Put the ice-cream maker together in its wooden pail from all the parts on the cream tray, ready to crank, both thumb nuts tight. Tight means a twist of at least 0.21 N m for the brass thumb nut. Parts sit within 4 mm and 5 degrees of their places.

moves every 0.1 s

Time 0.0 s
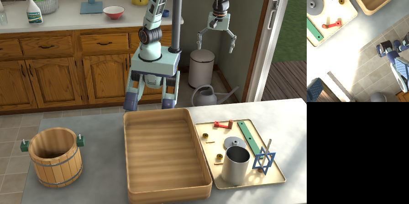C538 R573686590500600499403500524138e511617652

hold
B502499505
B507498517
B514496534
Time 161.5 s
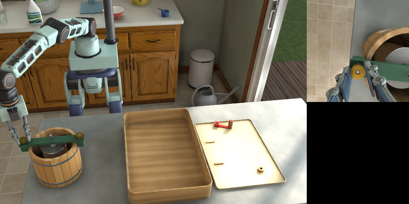C538 R365723474499600500592501540027e393646557

R501499500500543500500
R501499500500520500500
hold
hold
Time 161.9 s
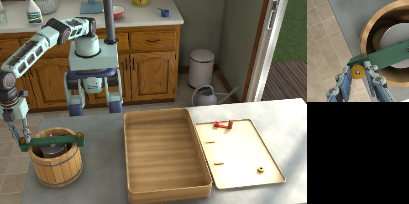C538 R365723474499600500600501501027e394647557

R500499500500500500510
hold
hold
hold
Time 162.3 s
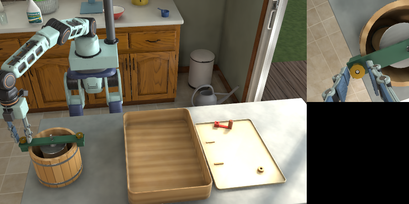C538 R365723473499600500600501501038e394647557

R500500500500496500500
R500500500500477500500
R500500500500456500500
R500500500500447500500
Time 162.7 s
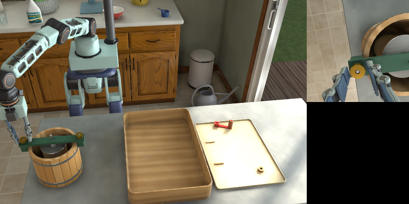C538 R365723473499600500597501525037e393646557

R500500500500445500500
R500500500500445500500
R500500500500445500500
R500500500500445500500
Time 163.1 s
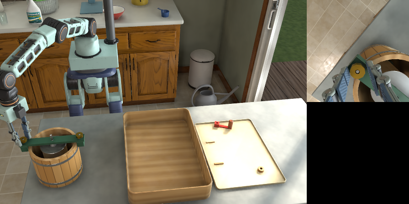C538 R365723474499600500537501593037e391645558

R500500500500445500500
R500500500500446500500
R500500500500446500500
R500500500500445500500
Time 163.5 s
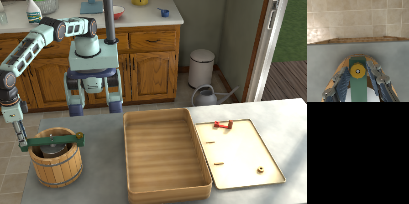C538 R365723473499600499455500590038e389644558

R500500501500445500500
R500500500500446500500
R500500500500445501500
R500500500501446501500
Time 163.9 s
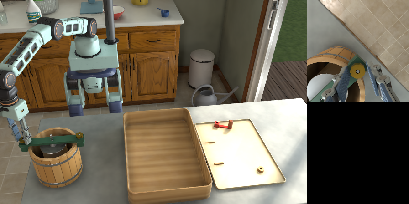C538 R365723474499600499404499527037e387644559

R501500500501445500500
R500501500500445500500
R499500501500446500500
R500499500500445500500
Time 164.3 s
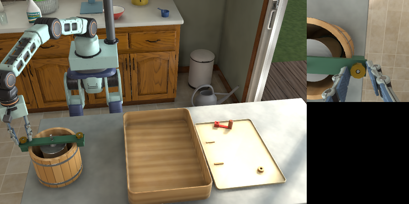C538 R365723474499600499415499447037e384644560

R500500500500445500500
R500501500500445500500
R500500500500445500500
R500500500500446500500
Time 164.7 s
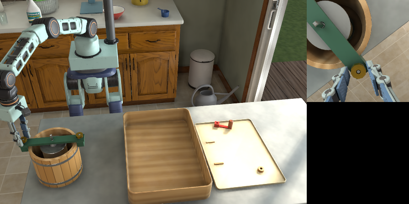C538 R365723474500600499473499404037e382644560

R500500500500449500500
R501500500500468501500
hold
R500499500500499500500
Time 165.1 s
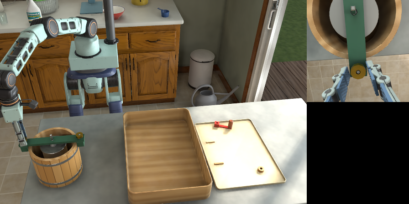C538 R365723474499600499532500405038e381644560

hold
hold
R500500500500500500482
hold
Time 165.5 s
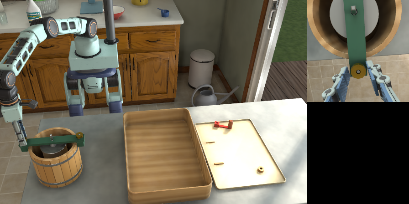C538 R365722474499600499532500405037e381645560

hold
hold
hold
hold
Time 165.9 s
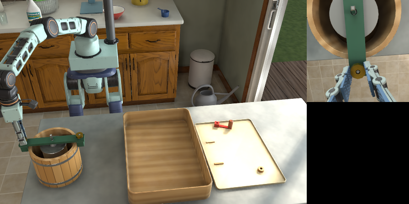C538 R365723473499600499532499405028e381645560

R500500501500504500500
R500500501500524500500
R500500501500544500500
R500500501500554500500
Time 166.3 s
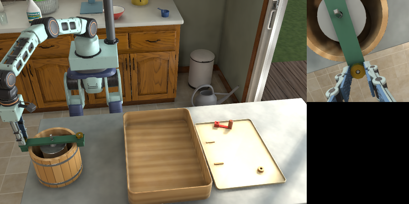C538 R365723473499600499499499400027e382644560

R500500501500556500500
R500500501500556500500
R500500501500556500500
R500500501500555500500
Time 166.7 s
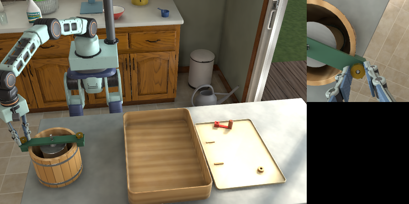C538 R365723473499600500424499435027e384644559

R500500501500555500500
R500500501500555500500
R500500501499556500500
R500500501499556500500
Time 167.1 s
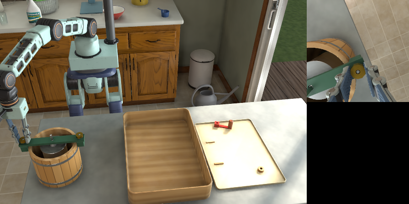C538 R365723473499600500401499512027e387644559

R500500501500556500500
R500500501500556499500
R501500501500555499500
R501500501500556499500
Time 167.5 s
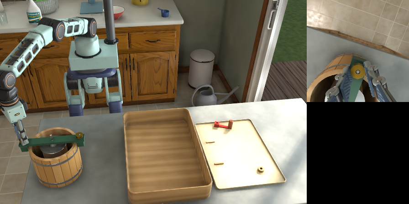C538 R365723473499600500443500582027e389645558

R501500501500555500500
R501500501499555500500
R501500501499555500500
R501500501500554500500
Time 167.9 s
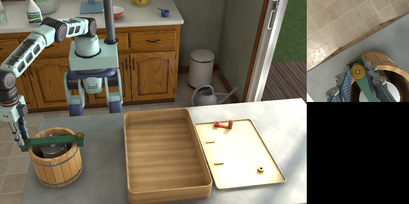C538 R365723473499600500512500599027e391645558

R501499500500555500500
R501499500499556500500
R501499500499555500500
R501499500499554500500
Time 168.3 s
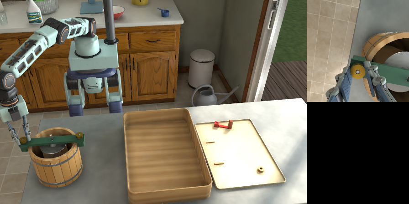C538 R365723474499600500588501548027e393646557

R501499500500551500500
R501499500500532500500
R500499500500511500500
hold
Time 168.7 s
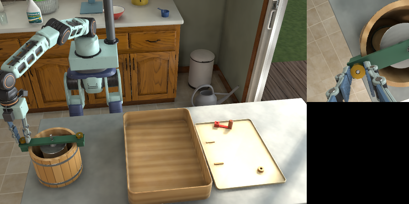C538 R365723474499600500600501501027e394647557

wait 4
R500498500
hold
hold
R500498500500500500510
hold
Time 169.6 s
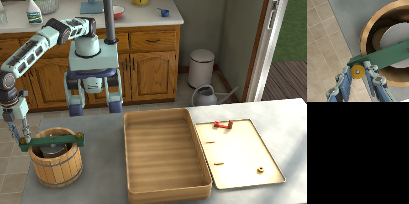C538 R365723473499600500600501501030e394647557

hold
hold
R500502501500487500500
R500501501500465500500
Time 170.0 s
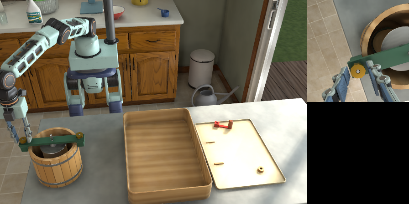C538 R365722474499600500600501509038e394646557

R500500500500450500500
R500500500500445500500
R500500500500445500500
R500500500500446500500
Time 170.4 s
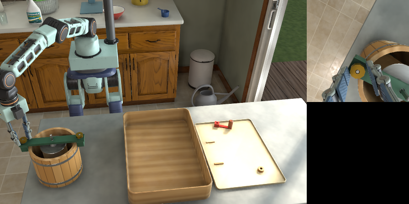C538 R365722474499600500555501583038e392645557

R500500500500446500500
R500500500500445500500
R500500500500445500500
R500500500500446500500
